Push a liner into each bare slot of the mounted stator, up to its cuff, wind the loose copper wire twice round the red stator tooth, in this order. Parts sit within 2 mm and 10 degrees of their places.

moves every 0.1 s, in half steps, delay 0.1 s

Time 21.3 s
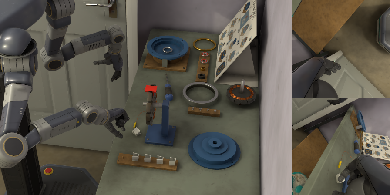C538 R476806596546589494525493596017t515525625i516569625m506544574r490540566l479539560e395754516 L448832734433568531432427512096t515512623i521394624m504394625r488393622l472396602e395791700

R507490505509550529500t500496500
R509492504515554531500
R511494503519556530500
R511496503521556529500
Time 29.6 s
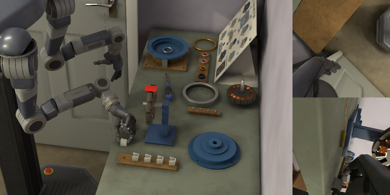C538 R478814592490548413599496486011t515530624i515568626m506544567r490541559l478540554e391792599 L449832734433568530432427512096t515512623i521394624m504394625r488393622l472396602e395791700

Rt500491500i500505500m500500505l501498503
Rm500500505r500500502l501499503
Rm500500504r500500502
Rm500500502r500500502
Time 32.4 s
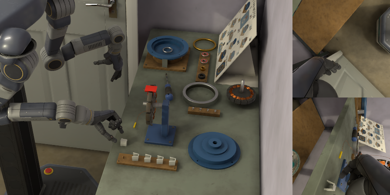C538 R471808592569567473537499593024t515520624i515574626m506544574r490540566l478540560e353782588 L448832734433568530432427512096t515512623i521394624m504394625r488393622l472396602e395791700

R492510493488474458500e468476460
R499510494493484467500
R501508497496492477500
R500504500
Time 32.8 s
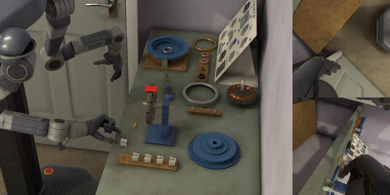C538 R471809592590541485516500599024t515520624i515574626m506544574r490540566l478540560e347777581 L448832734433568531432427512096t515512623i521394624m504394625r488393622l472396602e395791700

hold
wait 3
R500498500
hold
hold
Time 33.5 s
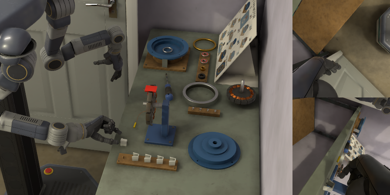C538 R471809592592537486515500599024t515520624i515574626m506544574r490540566l478540560e347777581 L448832734433568531432428512096t515512623i521394624m504394625r488393622l472396602e395791700

R509512500t500502500i500497500
R517522497500498500500t500510500i500489500
R517520497t500512500i500488500
R511514499t500511500i501488500
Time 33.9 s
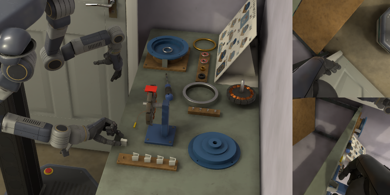C538 R473812592592537487514500599015t515526624i515567626m506544574r490540566l478540560e349779581 L448832734433568531432428512096t515512623i521394624m504394625r488393622l472396602e395791700

R503508498t500504500
Ri500498500
Rt501504499i500495498r500500499l501500499
Rt501506498i500494498m500500497r500500497l501500497
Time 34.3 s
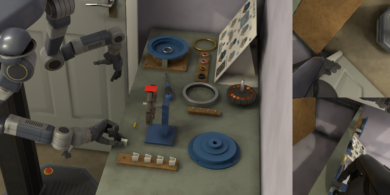C538 R474814591592537487514500599007t514531625i516561626m506544574r490540566l478540560e351780581 L448832734433568531432428512096t515512623i521394624m504394625r488393622l472396602e395791700

Rt501508498i501492498
Ri501493498m500500497r500500497l500500497
Rt501506499m500500497r500500497
R500498500m500500497l500500498
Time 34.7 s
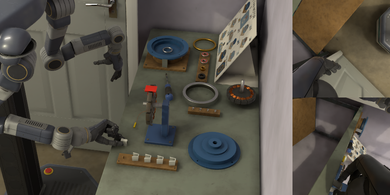C538 R474814591592537487514500599005t514532624i516560626m506544571r490540562l479540556e351780581 L448832734433568531432428512096t515512623i521394624m504394625r488393622l472396602e395791700

R500488500
R500476500t502507498m500500497r500501498l500501498
R497462499
R498454501498500501500
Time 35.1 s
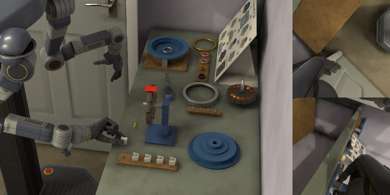C538 R474810591592537487514500599006t515531625i516559626m507544567r490541560l479540554e350780581 L448832734433568531432427512096t515512623i521394624m504394625r488393622l472396602e395791700

R506452506486498503500
R515454510473498506500
R521460513464500506500
R525468516456500507500
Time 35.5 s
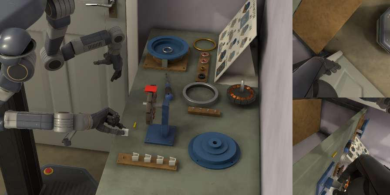C538 R477800593591538483513514598006t515531624i516559626m507544566r490541559l478541553e352781579 L448832734433568531432428512096t515512623i521394624m504394625r488393622l472396602e395791700

R526470518452500509500
R529470518448502509500
R531468515446502510500
R534468511450502510500
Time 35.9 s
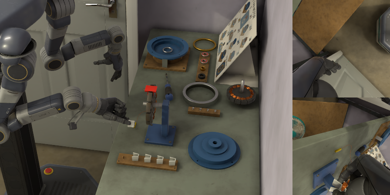C538 R483794597589534469511550586005t515531624i516559626m507544566r490541559l478541553e364788580 L448832734433568531432428512096t515512623i521394624m504394625r488393622l472396602e395791700

R535474505462502505500
R533484502477500504500
R524492498488500502500
R511498499
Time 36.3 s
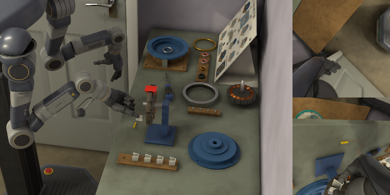C538 R490789598587529461509570571005t515531624i516559626m507544566r490541559l478541553e384794580 L449832734433568531432427512096t515512623i521394624m504394625r488393622l472396602e395791700

hold
hold
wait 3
R496500497
Rt500507498r499501500
